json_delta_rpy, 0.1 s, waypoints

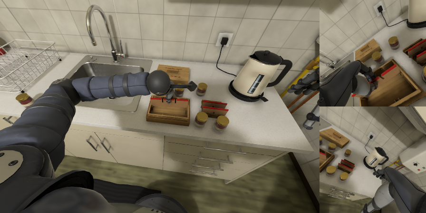R 440 -221 292, 0 0 -100, 100 0 0, 96, tips 15 -12 123, 21 106 124, 4 106 125, -13 107 122, -28 104 102. L 528 134 88, 5 -7 -100, -98 -20 -4, 0, tips 15 -39 124, 24 -53 125, 6 -53 125, -10 -43 56, -22 -42 51. Camera 122 27 533, 61 23 -76, 35 -94 0

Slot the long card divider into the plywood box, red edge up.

{"right": {"position": {"x": 1.0, "y": 1.0, "z": -0.4}}, "left": {"position": {"x": -0.1, "y": -2.0, "z": -27.6}, "rotation": {"roll": 3.6, "pitch": 1.1, "yaw": 0.1}, "grip": 0.01, "thumb": {"thumb_x": 0.7, "thumb_y": -10.7, "thumb_z": -3.8}, "index": {"index_x": -1.4, "index_y": 5.6, "index_z": -2.1}, "middle": {"middle_x": -0.1, "middle_y": 5.4, "middle_z": -2.9}, "ring": {"ring_x": -0.1, "ring_y": -0.2, "ring_z": -0.1}, "little": {"little_x": 0.3, "little_y": 0.0, "little_z": -0.1}}}
